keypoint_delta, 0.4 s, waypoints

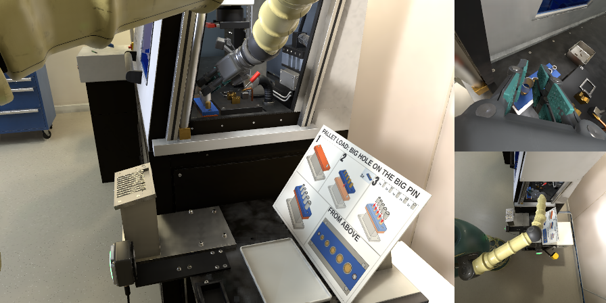R -59 255 1048, -67 58 47, 57 0 82, 21. Camera 630, 0 41 91, 100 0 0

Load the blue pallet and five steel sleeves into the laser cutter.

R501507501505500508494500492
